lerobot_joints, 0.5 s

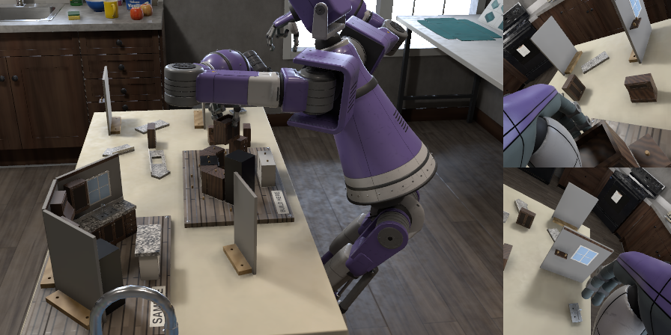R joints 138 108 -83 122 96 -82 5, 346 -426 287, 0 0 -100, 99 17 0, 63, tips 15 7 124, 23 86 125, 6 85 125, -10 40 66. L joints 118 26 -96 135 51 -87 95, 388 -21 156, 1 -1 -100, -96 28 -1, 42, tips 16 -17 125, 24 -73 126, 7 -73 125, -10 -43 55. Torso joints 439. Base. Camera -288 1519 831, 32 -84 -44, -93 -36 1
{"right_j1.pos": 138.4, "right_j2.pos": 108.2, "right_j3.pos": -82.7, "right_j4.pos": 121.8, "right_j5.pos": 96.4, "right_j6.pos": -81.8, "right_j7.pos": 5.2, "right_grip.pos": 66, "right_thumb_x.pos": 14.9, "right_thumb_y.pos": 7.4, "right_thumb_z.pos": 124.4, "right_index_x.pos": 23.4, "right_index_y.pos": 85.5, "right_index_z.pos": 125.5, "right_middle_x.pos": 6.5, "right_middle_y.pos": 85.5, "right_middle_z.pos": 125.3, "right_ring_x.pos": -10.1, "right_ring_y.pos": 40.5, "right_ring_z.pos": 65.8, "left_j1.pos": 118.2, "left_j2.pos": 26.5, "left_j3.pos": -95.8, "left_j4.pos": 135.1, "left_j5.pos": 51.2, "left_j6.pos": -87.1, "left_j7.pos": 95.0, "left_grip.pos": 43, "left_thumb_x.pos": 15.8, "left_thumb_y.pos": -16.8, "left_thumb_z.pos": 124.6, "left_index_x.pos": 23.9, "left_index_y.pos": -73.3, "left_index_z.pos": 125.5, "left_middle_x.pos": 6.5, "left_middle_y.pos": -73.3, "left_middle_z.pos": 125.3, "left_ring_x.pos": -9.9, "left_ring_y.pos": -43.2, "left_ring_z.pos": 55.3, "t1.pos": 439.2, "forward.pos": 0.0, "left.pos": 0.0, "turn_left.pos": 0.0}

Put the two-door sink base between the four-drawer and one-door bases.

{"right_j1.pos": 138.4, "right_j2.pos": 108.2, "right_j3.pos": -82.7, "right_j4.pos": 121.8, "right_j5.pos": 96.4, "right_j6.pos": -81.8, "right_j7.pos": 5.2, "right_grip.pos": 66, "right_thumb_x.pos": 15.0, "right_thumb_y.pos": 7.4, "right_thumb_z.pos": 124.4, "right_index_x.pos": 23.4, "right_index_y.pos": 85.7, "right_index_z.pos": 125.5, "right_middle_x.pos": 6.4, "right_middle_y.pos": 85.6, "right_middle_z.pos": 125.3, "right_ring_x.pos": -10.2, "right_ring_y.pos": 40.9, "right_ring_z.pos": 65.6, "left_j1.pos": 117.2, "left_j2.pos": 26.6, "left_j3.pos": -96.7, "left_j4.pos": 135.1, "left_j5.pos": 49.7, "left_j6.pos": -86.8, "left_j7.pos": 95.2, "left_grip.pos": 28, "left_thumb_x.pos": 16.8, "left_thumb_y.pos": -39.8, "left_thumb_z.pos": 119.6, "left_index_x.pos": 22.7, "left_index_y.pos": -61.9, "left_index_z.pos": 122.9, "left_middle_x.pos": 5.8, "left_middle_y.pos": -62.0, "left_middle_z.pos": 121.7, "left_ring_x.pos": -9.9, "left_ring_y.pos": -42.8, "left_ring_z.pos": 55.7, "t1.pos": 439.2, "forward.pos": 0.0, "left.pos": 0.0, "turn_left.pos": 0.0}
